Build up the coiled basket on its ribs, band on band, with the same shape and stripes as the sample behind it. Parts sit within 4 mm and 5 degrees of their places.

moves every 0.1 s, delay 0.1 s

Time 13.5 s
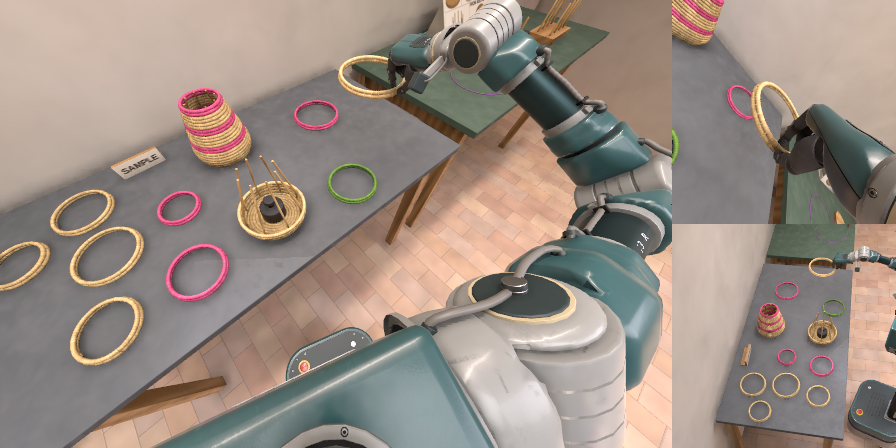C559 R533574392499591542433469567000t515536624i516557625m506544566r490542559l478540554e605565301

R465498482499481500500e492506509
R464499481500481500500
R464499480500481500500i501495498
R463500480499481499500
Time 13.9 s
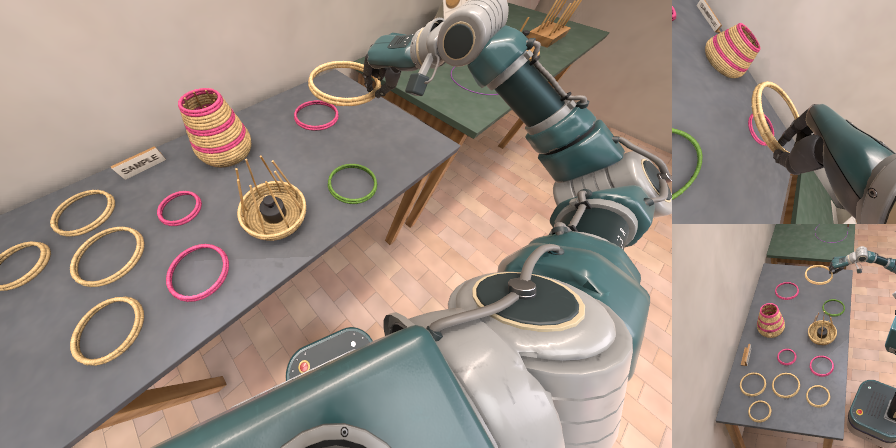C559 R518572384489591540416470546000t515536624i516557626m506545566r490542559l478540554e601568306

R463500481499481499500
R464499481499481500500i500496499
R464499480499481500500
R464499480499481500500
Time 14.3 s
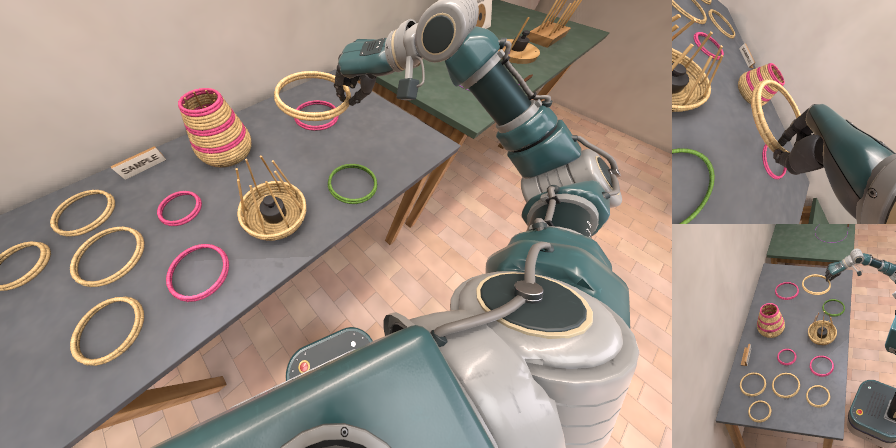C559 R502572376479591535407471521000t515536624i516557625m506545566r490542559l478540554e593573313

R463500480499481500500
R464501480499482500500
R466501479499482499500
R471502477500482499500
